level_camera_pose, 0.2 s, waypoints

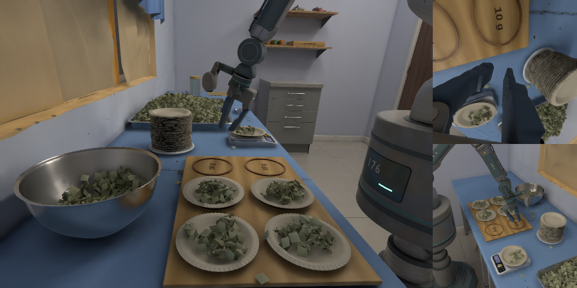R 32 212 805, -30 94 15, -86 -33 40, 23. Base. Camera 342, 1 33 94, 100 -3 0
R508553451470594515414467540023 B500500500

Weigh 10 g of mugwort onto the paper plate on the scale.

R496551442469594511411467532023
